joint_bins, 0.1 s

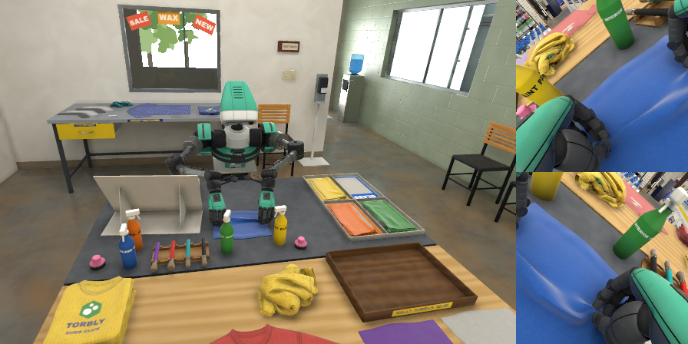R joints 90 35 -66 78 52 -67 38, 719 -155 16, 4 4 -100, 100 7 5, 1, tips 17 45 121, 23 61 125, 4 60 124, -12 58 122, -28 60 109. L joints 109 21 -97 67 74 -51 44, 723 27 17, 1 -11 -99, -98 21 -4, 4, tips 15 -44 121, 19 -59 124, 4 -67 124, -13 -60 122, -28 -61 109. Torso joints 132. Base. Camera 1897 -252 806, -89 20 -41, 20 98 4

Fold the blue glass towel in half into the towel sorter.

128 128 128 128 128 128 128 0 128 129 127 128 127 128 128 128 128 128 128 128 128 128 128 128 128 128 128 128 128 128 0 128 127 128 128 128 128 128 128 128 128 128 128 128 129 128 128 128 128 128
